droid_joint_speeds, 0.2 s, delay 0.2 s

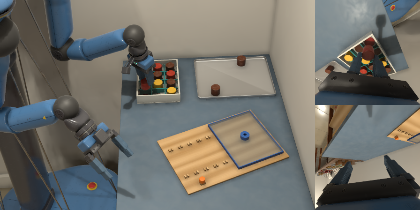R joints 5 -27 145 -12 -69 14, 404 -289 187, 72 -26 -64, 35 94 0, 94. L joints -7 -12 131 -10 -113 62, 358 218 92, 11 15 -98, -86 51 -2, 34. Torso joints 690. Base. Camera 798 -1248 1358, -20 71 -68, 97 23 -4

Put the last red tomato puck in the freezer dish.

[0.00, 0.00, 0.00, 0.00, 0.00, 0.00, 0.00, 0.00, 0.00, 0.00, 0.00, 0.00, 0.00, 0.65, 0.000, 0.000, 0.000, 0.00]
